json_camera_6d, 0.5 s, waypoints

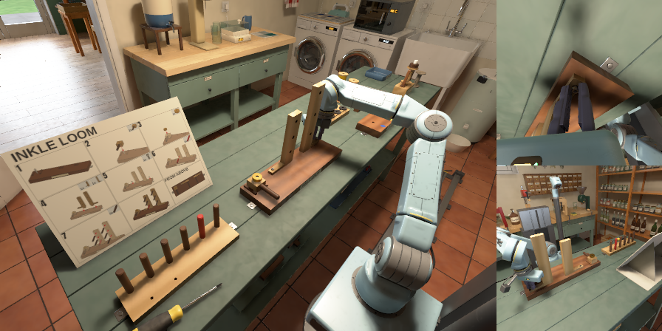R 282 -118 1005, -6 78 62, 100 4 4, 12. Camera 601, 5 -76 -65
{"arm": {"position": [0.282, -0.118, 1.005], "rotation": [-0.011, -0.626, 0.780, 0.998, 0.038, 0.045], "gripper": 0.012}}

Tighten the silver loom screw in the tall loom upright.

{"arm": {"position": [0.280, -0.116, 1.002], "rotation": [0.775, -0.358, 0.521, 0.630, 0.512, -0.585], "gripper": 0.000}}
